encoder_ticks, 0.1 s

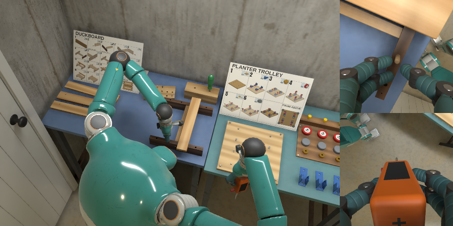R joints 133 102 -91 129 127 -101 83, 261 -301 383, 0 -1 -100, 89 -46 1, 35, tips 0 -25 144, 12 27 146, -12 28 146. L joints 96 60 -98 135 -101 69 -34, 313 150 104, 8 2 -100, -64 -77 -7, 9, tips 0 14 145, 12 -14 147, -12 -11 145. Torso joints 488. Base. Camera -256 -487 1483, 40 43 -81, 73 -69 -1
3562,3203,1018,3512,3498,895,2992,35,0,-25,144,12,27,146,-12,28,146,3142,2734,936,3580,895,2835,1662,9,0,14,145,12,-14,147,-12,-11,145,488,0,0,2048

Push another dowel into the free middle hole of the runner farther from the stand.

3562,3202,1018,3511,3499,894,2992,20,0,9,128,12,-3,135,-12,-4,134,3150,2751,949,3567,938,2833,1622,13,0,15,145,12,-13,147,-12,-13,146,489,0,0,2048
